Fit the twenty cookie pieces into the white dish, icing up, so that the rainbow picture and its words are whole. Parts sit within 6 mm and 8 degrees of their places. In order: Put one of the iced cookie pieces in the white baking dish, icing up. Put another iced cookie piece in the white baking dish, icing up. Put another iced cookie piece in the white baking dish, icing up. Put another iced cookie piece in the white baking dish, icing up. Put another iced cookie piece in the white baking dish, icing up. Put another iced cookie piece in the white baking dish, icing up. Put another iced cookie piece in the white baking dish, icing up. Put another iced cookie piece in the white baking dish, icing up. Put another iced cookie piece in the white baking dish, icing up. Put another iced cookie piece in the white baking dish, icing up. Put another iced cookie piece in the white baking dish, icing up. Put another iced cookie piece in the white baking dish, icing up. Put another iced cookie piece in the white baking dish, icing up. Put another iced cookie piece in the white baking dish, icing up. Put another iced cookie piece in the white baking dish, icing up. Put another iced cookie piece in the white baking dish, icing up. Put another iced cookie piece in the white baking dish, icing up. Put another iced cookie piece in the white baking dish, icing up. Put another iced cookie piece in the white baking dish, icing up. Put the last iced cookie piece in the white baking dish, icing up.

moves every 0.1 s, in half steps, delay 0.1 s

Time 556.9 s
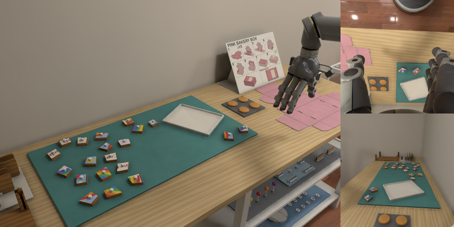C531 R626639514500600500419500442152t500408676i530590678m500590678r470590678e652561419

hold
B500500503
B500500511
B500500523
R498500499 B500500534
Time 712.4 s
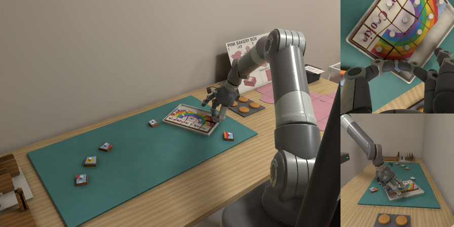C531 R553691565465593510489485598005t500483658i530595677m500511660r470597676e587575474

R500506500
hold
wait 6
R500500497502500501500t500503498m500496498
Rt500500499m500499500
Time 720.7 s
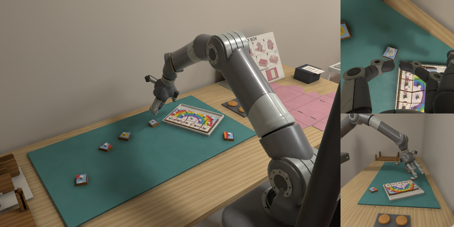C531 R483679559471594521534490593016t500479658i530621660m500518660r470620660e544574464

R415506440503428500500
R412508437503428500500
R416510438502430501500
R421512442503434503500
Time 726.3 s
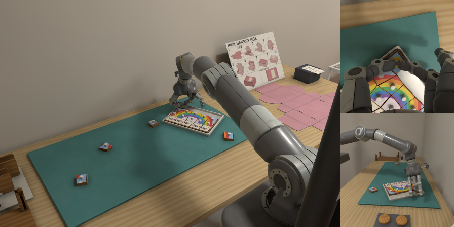C531 R519691597499594535593488535005t500483658i530595676m500511660r470594676e542605479

hold
hold
Rt500503498m500496498
R498500499500500497500t500500501m500499500
R498500499501500496500t500498500m500502500
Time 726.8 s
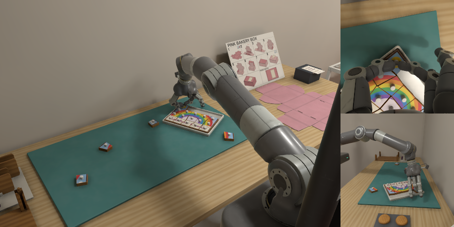C531 R519692596500594535593487535005t500483658i530595676m500512660r470594676e542605479

R498496499t500497500m500503500
R500486500t500495500m500505500
R500474500499500504500t500493500i500510495m500508500r500510495
R491460492499494504500t500496500i500516491r500519489
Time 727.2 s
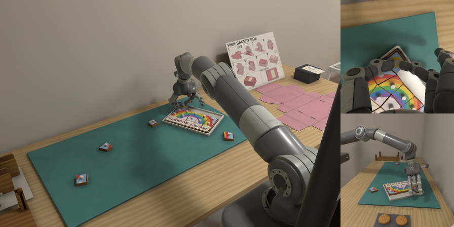C531 R518689596500594535593487535014t500479658i530597675m500516660r470596676e542604478

R479452479499488502500i500517490r500520488
R454458458498478499500i500515490r500519487
R438474441498468499500i500511492r500513491
R425486427497462500500i500509494r500508494
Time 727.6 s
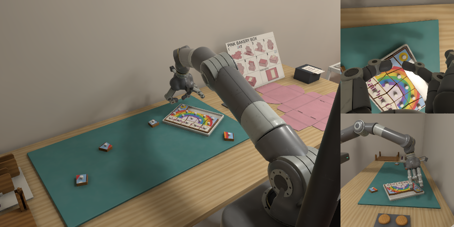C531 R509681588494594534586487550021t500477658i530616663m500521660r470620661e539591472

R419494422496460499500i500506496r500504497
R418500421497458497500i500505496r500502498
R418502421497456497500
R418500421497456500500
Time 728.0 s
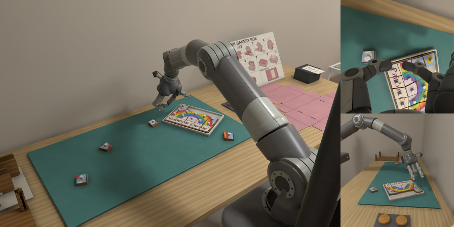C531 R491680570485595529565487575021t500477658i530623658m500521660r470623659e536580464

R418498424497458500500r500503497
R416498422497458497500i500501499
R416500422497458497500
R416500420498458499500
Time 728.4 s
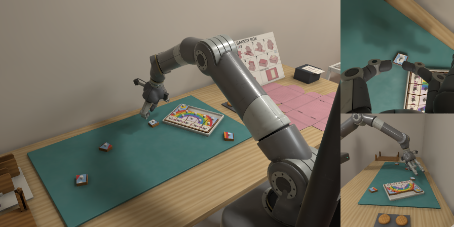C531 R473680552478595521536488592021t500477658i530624657m500521660r470622659e533575459

R418500421498458499500
R416500422497456497500
R415498424497456497500
R416500422498458499500
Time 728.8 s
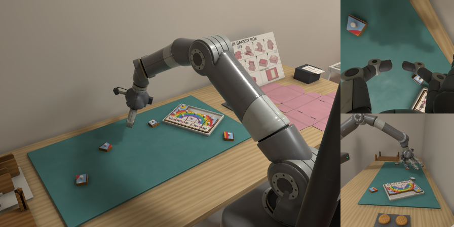C531 R454680534474596512503488599021t500477658i530625657m500521660r470622659e529574455

R418502421498458499500
R422506428498460499500
R430518437498466499500
R451540455500476500500e481530507
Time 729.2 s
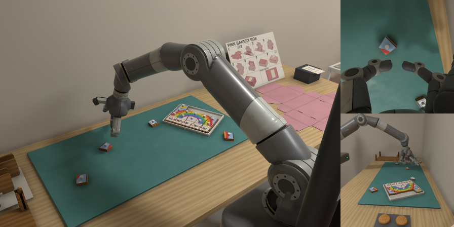C531 R437682517473596504473489596021t500477658i530625657m500521660r470622659e523578453

R471554472500484500500
R488538490
hold
hold
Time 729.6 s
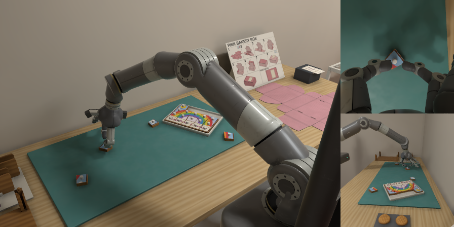C531 R433689513473596502467489594021t500477658i530625657m500521660r470622659e521583454

hold
R501510498t500505500m500495500r500502498
R501520496
R501520498t500505500m500495500
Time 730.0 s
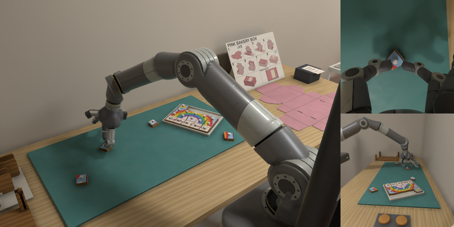C531 R433692513473596502467489594015t500480658i530625657m500518660r470622660e521583454

R500512500t500504500m500495500r500503497
Rt500504500m500495500
R500500500m500495500
Rt500504499m500495499
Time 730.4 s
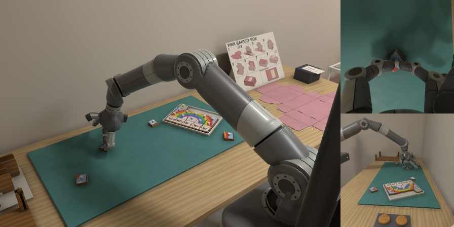C531 R433693513473596502467489594005t500484659i530625657m500512661r470621660e520584454

Rt500500499m500499499
Rt500502498i500498502m500496498r500503497
R500498500i500495505m500495497r500499500
R500484500t500503498i500493506m500494497r500497502
R503466503t500504497i500492506m500493496r500496503
R513450509500504500500t500505497i500492506m500492496r500497502
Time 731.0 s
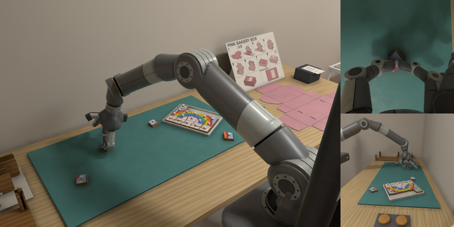C531 R433691513473596502467489594005t500483658i530619662m500512660r470615665e521582454

R526444519498512499500i500492506r500498501
R548450539497522500500i500492505r500498501
R569466554497532500500i500492505
R587484567498540499500i500492505r500502499
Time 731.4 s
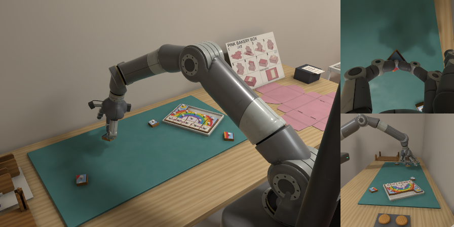C531 R441680520474596504479490597005t500484658i530609669m500512660r470605672e527575453

R593496573498542499500i500492505
R593500573497542500500i500492505
R595500574497542500500
R596500575498544499500
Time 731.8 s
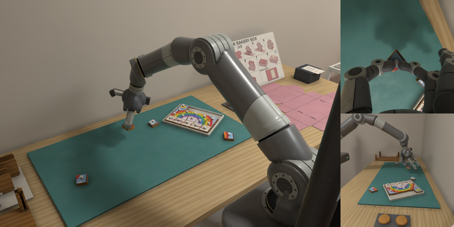C531 R462679536476596511511492599005t500484658i530600674m500512660r470607671e533572457

R593500573500544500500
R592500574500542500500
R595500574499542502500
R596500575499542502500
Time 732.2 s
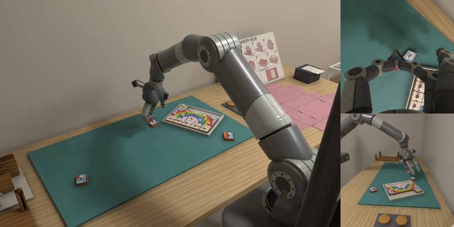C531 R482679553481597517543493590005t500484658i530598675m500512660r470608671e538574461

R593500575500544500500
R592500574500544500500
R593500573500542500500
R593500575499542502500
